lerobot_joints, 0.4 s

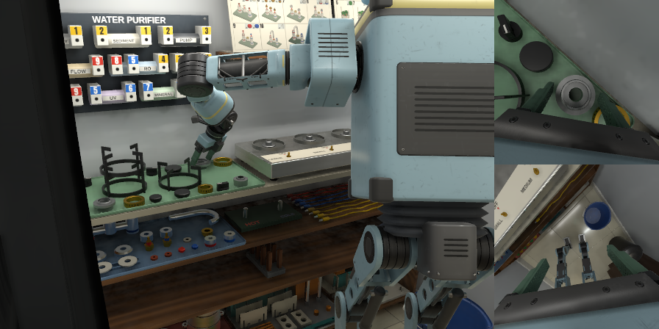R joints 111 30 -73 133 -79 103 -76, 310 -97 1053, 0 0 -100, 0 -100 0, 110. L joints 75 86 -85 101 -135 57 -84, 409 617 812, 26 42 -87, 85 -52 0, 83. Torso joints 448. Base. Camera -1009 421 1287, 95 2 -33, 2 -100 1
{"right_j1.pos": 110.8, "right_j2.pos": 30.0, "right_j3.pos": -72.8, "right_j4.pos": 133.0, "right_j5.pos": -79.3, "right_j6.pos": 102.8, "right_j7.pos": -75.9, "right_grip.pos": 100, "left_j1.pos": 74.6, "left_j2.pos": 85.7, "left_j3.pos": -84.7, "left_j4.pos": 101.2, "left_j5.pos": -135.1, "left_j6.pos": 57.2, "left_j7.pos": -84.3, "left_grip.pos": 76, "t1.pos": 447.8, "forward.pos": 0.0, "left.pos": 0.0, "turn_left.pos": 0.0}

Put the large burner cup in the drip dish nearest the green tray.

{"right_j1.pos": 110.8, "right_j2.pos": 30.0, "right_j3.pos": -72.8, "right_j4.pos": 133.0, "right_j5.pos": -79.3, "right_j6.pos": 102.8, "right_j7.pos": -75.9, "right_grip.pos": 100, "left_j1.pos": 74.0, "left_j2.pos": 85.1, "left_j3.pos": -85.0, "left_j4.pos": 100.5, "left_j5.pos": -135.7, "left_j6.pos": 56.6, "left_j7.pos": -83.7, "left_grip.pos": 76, "t1.pos": 447.8, "forward.pos": 0.0, "left.pos": 0.0, "turn_left.pos": 0.0}
